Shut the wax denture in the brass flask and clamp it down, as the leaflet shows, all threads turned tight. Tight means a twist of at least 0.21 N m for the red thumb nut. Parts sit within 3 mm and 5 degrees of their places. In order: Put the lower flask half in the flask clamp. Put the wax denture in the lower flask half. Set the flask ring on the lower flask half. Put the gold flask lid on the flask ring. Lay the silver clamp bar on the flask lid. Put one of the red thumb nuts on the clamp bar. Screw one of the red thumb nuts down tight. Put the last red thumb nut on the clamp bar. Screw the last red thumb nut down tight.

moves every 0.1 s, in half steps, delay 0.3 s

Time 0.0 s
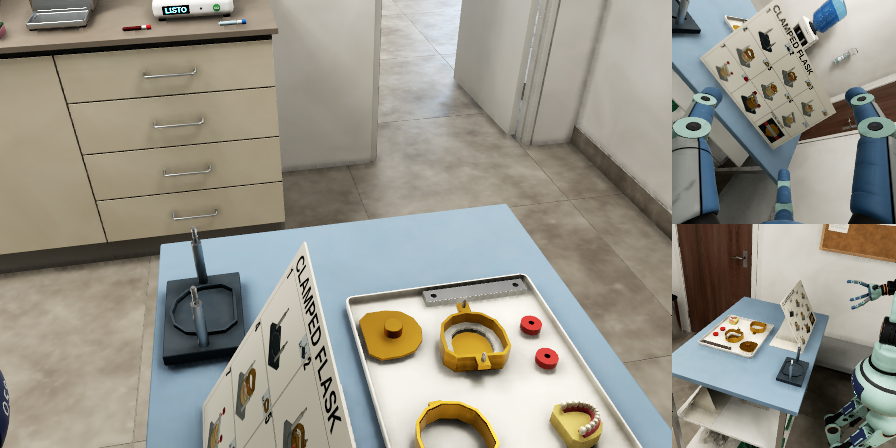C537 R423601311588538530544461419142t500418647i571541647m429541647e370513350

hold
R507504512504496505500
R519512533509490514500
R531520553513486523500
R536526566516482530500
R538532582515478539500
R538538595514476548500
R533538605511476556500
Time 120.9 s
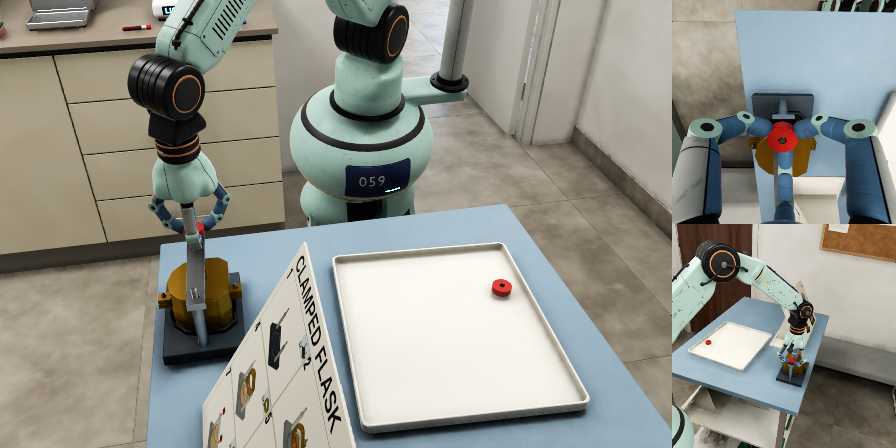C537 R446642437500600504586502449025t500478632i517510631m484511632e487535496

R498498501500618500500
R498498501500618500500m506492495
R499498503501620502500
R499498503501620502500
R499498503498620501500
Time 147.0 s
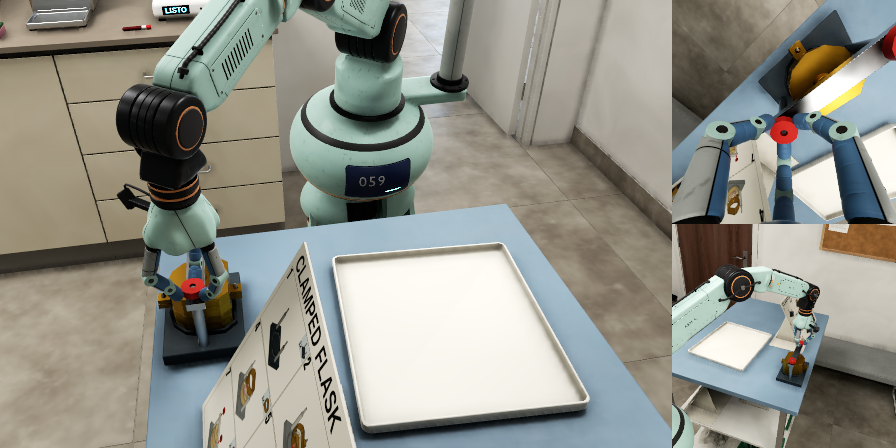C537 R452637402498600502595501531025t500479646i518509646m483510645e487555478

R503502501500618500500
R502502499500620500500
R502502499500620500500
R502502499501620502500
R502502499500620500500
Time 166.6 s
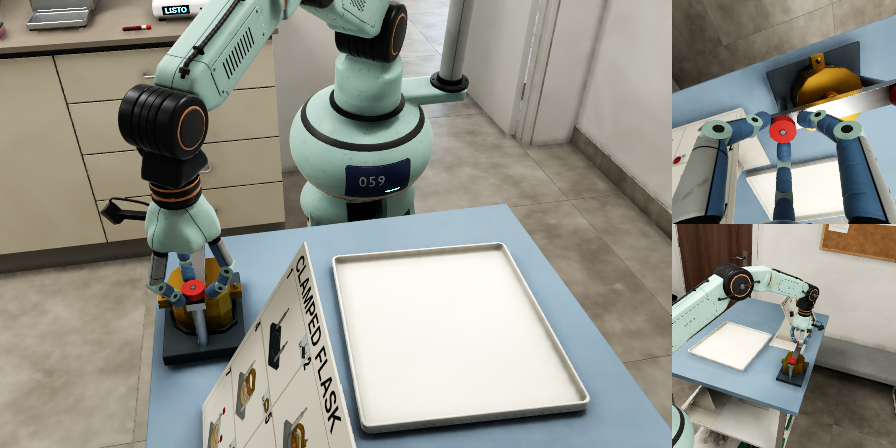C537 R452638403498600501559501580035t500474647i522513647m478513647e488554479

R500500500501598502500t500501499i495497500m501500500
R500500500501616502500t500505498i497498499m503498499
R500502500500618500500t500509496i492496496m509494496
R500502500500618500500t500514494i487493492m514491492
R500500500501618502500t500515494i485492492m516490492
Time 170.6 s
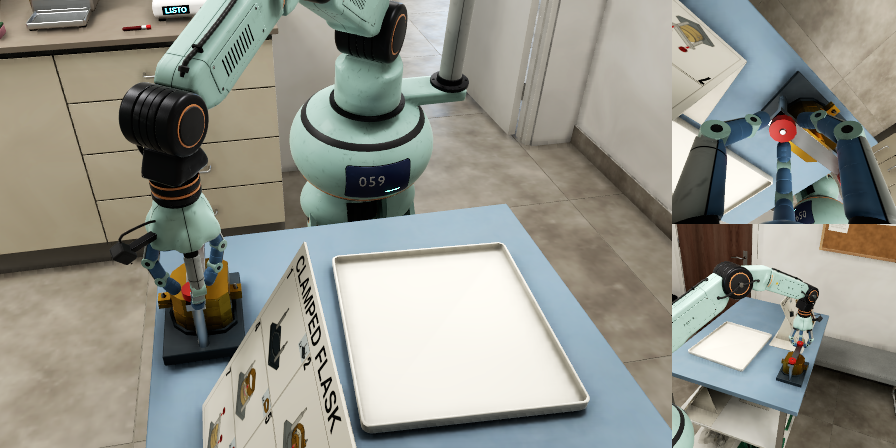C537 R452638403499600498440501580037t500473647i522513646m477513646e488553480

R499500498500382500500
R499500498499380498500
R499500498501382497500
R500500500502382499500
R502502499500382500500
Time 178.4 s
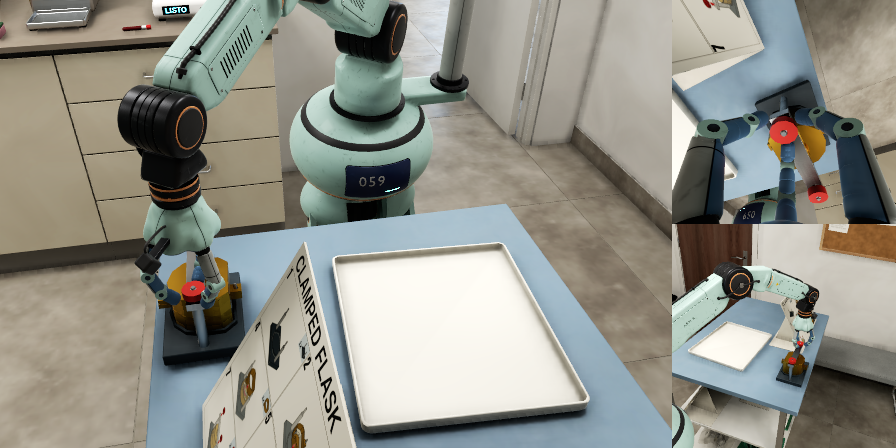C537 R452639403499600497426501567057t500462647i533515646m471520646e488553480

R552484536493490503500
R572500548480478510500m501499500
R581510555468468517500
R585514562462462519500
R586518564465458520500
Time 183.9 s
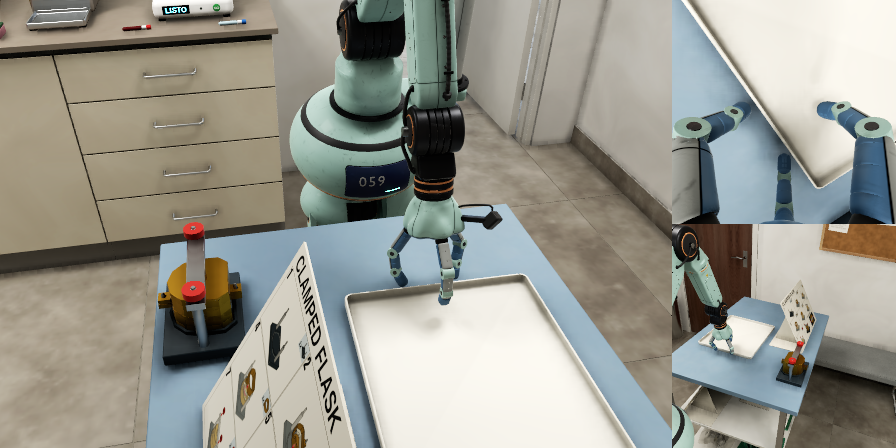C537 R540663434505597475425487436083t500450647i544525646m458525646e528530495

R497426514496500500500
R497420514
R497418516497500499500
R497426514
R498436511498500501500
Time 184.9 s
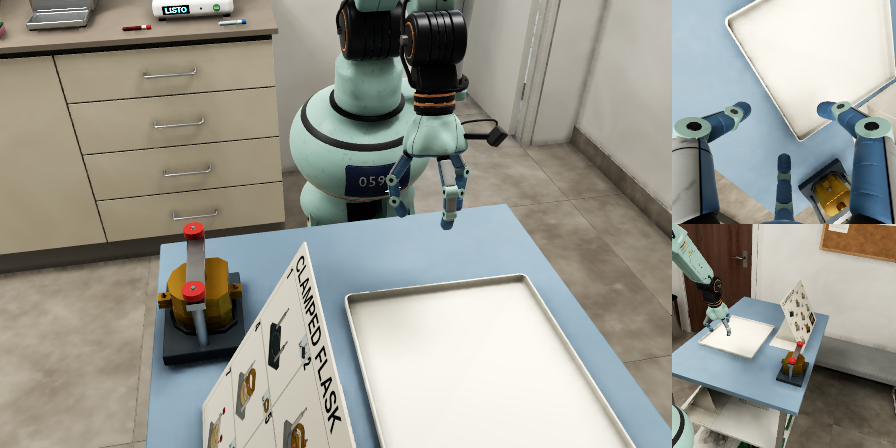C537 R539631440505595469425484436083t500450647i544525646m458525646e523514523

hold
hold
hold
hold
hold
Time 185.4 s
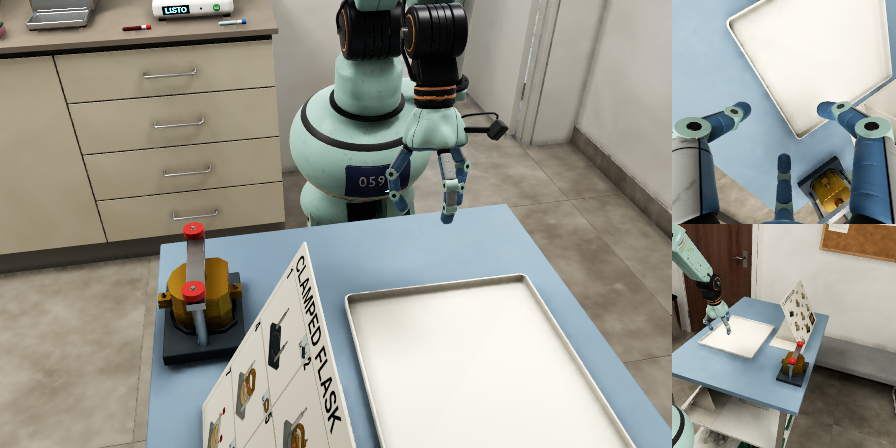C537 R538630440505595469425484436083t500450647i544525646m458525646e523513523

hold
hold
hold
hold
hold
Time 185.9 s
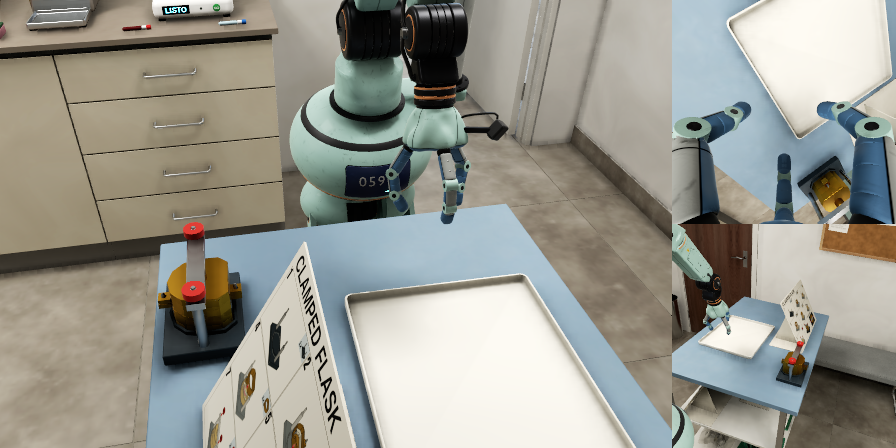C537 R538630440505595469425484436083t500450647i544525646m458525646e523513523

hold
hold
hold
hold
hold
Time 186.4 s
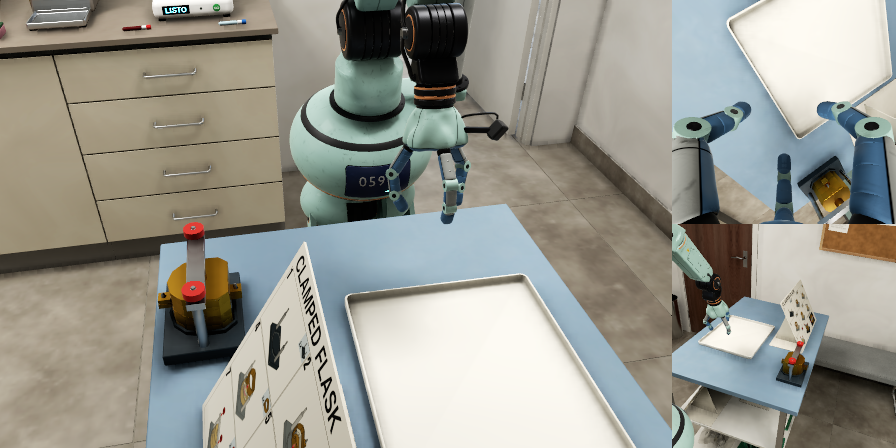C537 R538630440505595469425484436083t500450647i544525646m458525646e523513523

done
